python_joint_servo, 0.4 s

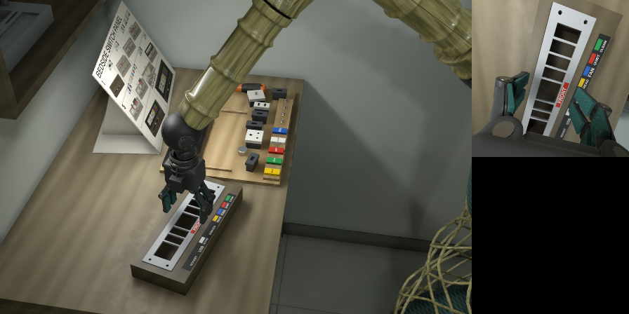R joints 132 6 -2 94 -3 -38 -50, 800 -300 864, 0 1 -100, -72 70 1, 83. Torso joints 584. Base. Camera 1052 649 1868, -28 -70 -65, -93 36 0
arm.servo_j([2.309, 0.111, -0.043, 1.645, -0.060, -0.662, -0.866])
arm.gripper.move(0.083)
torso.move(0.584)
base.move(0.000, 0.000, 0.000)

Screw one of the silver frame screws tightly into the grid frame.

arm.servo_j([2.400, 0.186, -0.095, 1.804, -0.118, -0.583, -0.938])
base.move(0.000, 0.000, 0.001)
